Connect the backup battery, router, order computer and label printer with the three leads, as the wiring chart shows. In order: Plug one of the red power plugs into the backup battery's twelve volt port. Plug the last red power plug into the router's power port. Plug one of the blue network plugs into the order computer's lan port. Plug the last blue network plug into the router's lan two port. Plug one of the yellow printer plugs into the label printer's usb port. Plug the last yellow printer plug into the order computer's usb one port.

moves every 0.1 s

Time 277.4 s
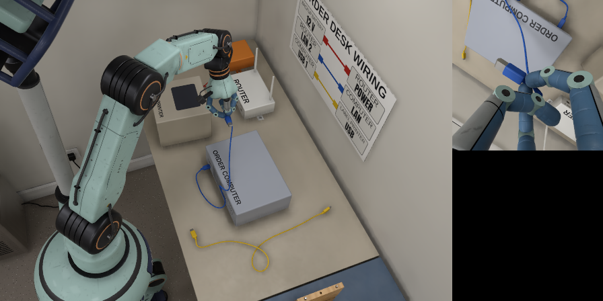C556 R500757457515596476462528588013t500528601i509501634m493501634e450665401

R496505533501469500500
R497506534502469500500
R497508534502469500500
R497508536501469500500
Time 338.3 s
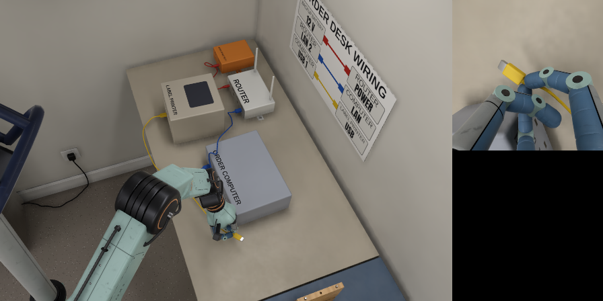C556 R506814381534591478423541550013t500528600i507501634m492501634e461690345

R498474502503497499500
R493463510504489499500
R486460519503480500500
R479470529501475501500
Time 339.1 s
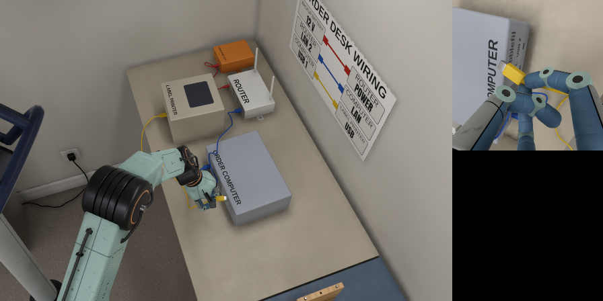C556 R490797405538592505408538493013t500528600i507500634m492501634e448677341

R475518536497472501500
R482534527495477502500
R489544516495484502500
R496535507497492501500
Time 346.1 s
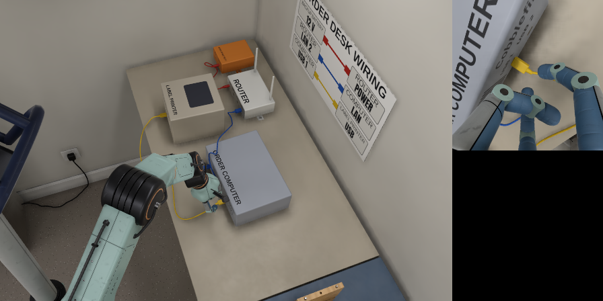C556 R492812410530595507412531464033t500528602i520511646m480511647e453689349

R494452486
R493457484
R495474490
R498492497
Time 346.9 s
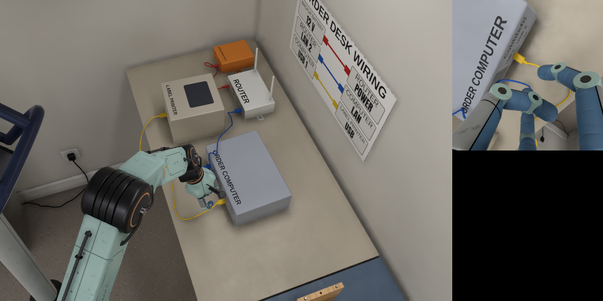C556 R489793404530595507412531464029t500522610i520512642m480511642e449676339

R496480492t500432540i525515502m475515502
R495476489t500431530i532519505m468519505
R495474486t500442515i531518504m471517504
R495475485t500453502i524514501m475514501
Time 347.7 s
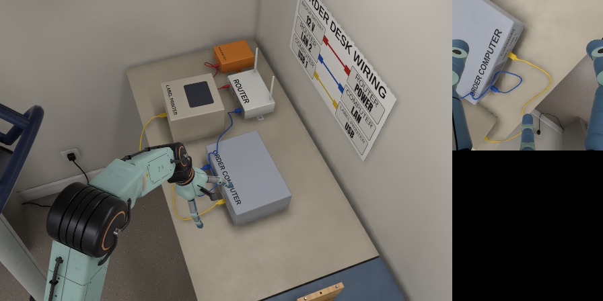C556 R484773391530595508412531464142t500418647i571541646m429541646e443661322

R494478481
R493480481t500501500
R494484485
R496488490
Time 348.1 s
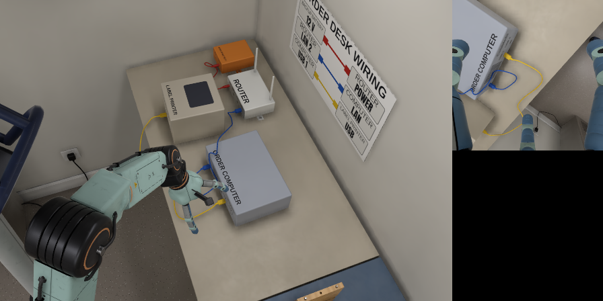C556 R481765384530595508412531464142t500418647i571541646m429541646e439655313

R499494495
R500498498
R500500500
hold
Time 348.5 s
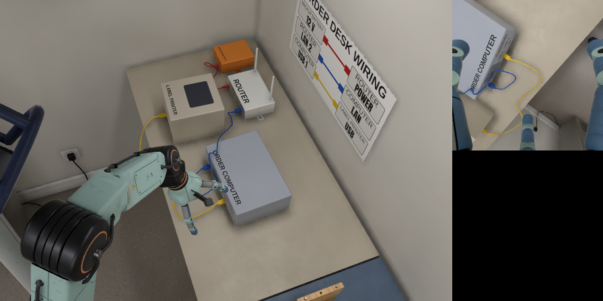C556 R481764383530595507412531464142t500418647i571541646m429541646e438654311

hold
hold
hold
hold
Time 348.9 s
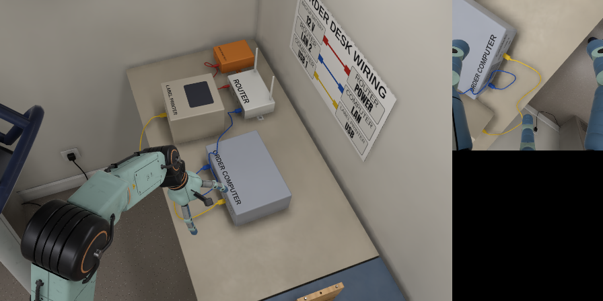C556 R481764383530595507412531464142t500418647i571541646m429541646e438654311

done
